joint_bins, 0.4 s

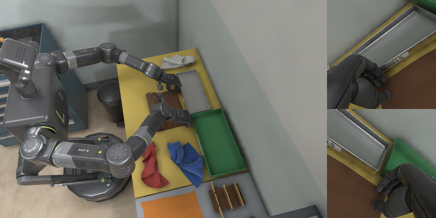R joints 100 26 -110 80 -122 53 -107, 650 -110 17, 3 3 -100, 100 -3 3, 14, tips 15 32 125, 21 61 125, 4 62 126, -12 62 122, -28 64 109. L joints 77 23 -72 76 40 -70 54, 659 95 16, 2 -3 -100, -100 0 -2, 14, tips 15 -32 125, 21 -62 126, 4 -61 125, -13 -62 122, -28 -64 109. Torso joints 214. Base. Camera 488 -621 1037, 7 51 -86, 97 -23 -6

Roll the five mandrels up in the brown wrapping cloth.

126 128 128 127 127 127 129 37 128 128 128 128 128 128 128 128 128 128 128 128 128 128 128 127 127 128 127 127 129 128 37 128 128 128 128 128 128 128 128 128 128 128 128 128 128 128 128 128 128 128
